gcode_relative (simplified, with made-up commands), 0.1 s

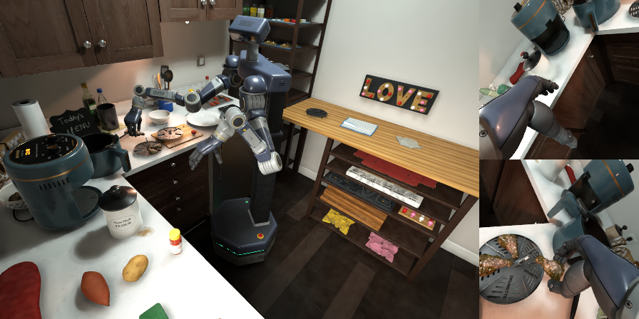R 670 -93 112, 13 -1 -99, 38 92 4, 37, tips 15 17 124, 24 68 125, 6 70 125, -10 43 56, -22 42 51. L 332 414 210, 0 0 -100, -100 0 0, 96, tips 15 12 123, 21 -106 124, 4 -106 125, -13 -107 122, -28 -104 102. Base. Camera 439 1274 818, -23 -79 -56, -97 25 5

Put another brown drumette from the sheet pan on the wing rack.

T1 G91 G1 X0.7 Y-2.1 Z-9.0 A0.0 B0.0 C-0.5 S22.4
